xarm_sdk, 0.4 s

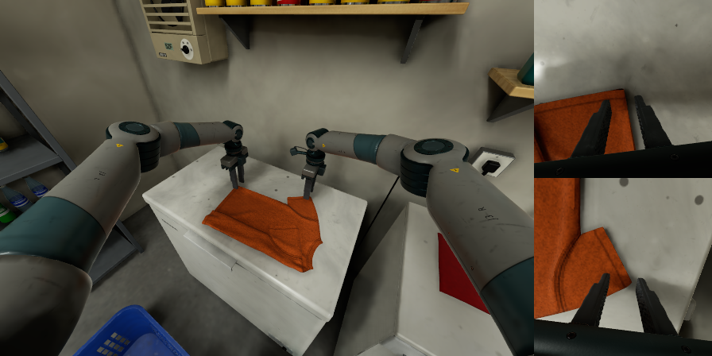R 762 -75 37, 0 0 -100, 94 -35 0, 42. L 778 243 37, 0 -1 -100, 94 -34 0, 38. Base. Head 9 40. Camera 142 14 631, 75 11 -65, 15 -99 0
right.set_servo_cartesian([761.7, -75.5, 36.7, -179.9, 0.3, 69.4])
right.set_gripper_position(280)
left.set_servo_cartesian([777.9, 243.3, 37.0, 179.9, 0.4, 70.0])
left.set_gripper_position(251)
base.move(0.0, 0.0, 0.0)
head.move(8.6, 40.1)

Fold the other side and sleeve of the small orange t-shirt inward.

right.set_servo_cartesian([761.7, -76.3, 13.4, -180.0, 0.2, 69.4])
left.set_servo_cartesian([777.0, 243.5, 12.9, 179.8, 0.4, 70.0])
head.move(8.7, 40.0)
